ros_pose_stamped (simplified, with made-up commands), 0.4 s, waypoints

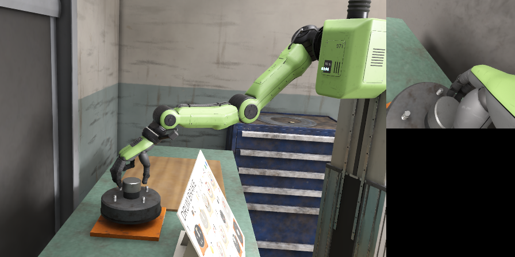R 709 -182 962, 0 0 -100, 100 -6 0, 62, tips 16 8 124, 24 85 125, 6 85 125, -10 41 59. Base. Camera 1046 830 1380, -46 -86 -22, -89 45 6
pose: {position: {x: 0.7092, y: -0.1825, z: 0.9618}, orientation: {x: 0.728, y: 0.685, z: 0.001, w: 0.002}}
gripper: {position: 0.0621}
thumb: {thumb_x: 0.0158, thumb_y: 0.0082, thumb_z: 0.1243}
index: {index_x: 0.0238, index_y: 0.0851, index_z: 0.1253}
middle: {middle_x: 0.0056, middle_y: 0.0854, middle_z: 0.1252}
ring: {ring_x: -0.0098, ring_y: 0.0414, ring_z: 0.0589}
base: {forward: 0.0000, left: 0.0000, turn_left: 0.000}

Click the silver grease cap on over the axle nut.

pose: {position: {x: 0.7053, y: -0.1826, z: 1.0123}, orientation: {x: 0.731, y: 0.682, z: 0.000, w: 0.001}}
gripper: {position: 0.0594}
thumb: {thumb_x: 0.0152, thumb_y: 0.0090, thumb_z: 0.1246}
index: {index_x: 0.0238, index_y: 0.0832, index_z: 0.1253}
middle: {middle_x: 0.0066, middle_y: 0.0837, middle_z: 0.1252}
ring: {ring_x: -0.0098, ring_y: 0.0404, ring_z: 0.0649}
base: {forward: 0.0001, left: 0.0000, turn_left: 0.001}
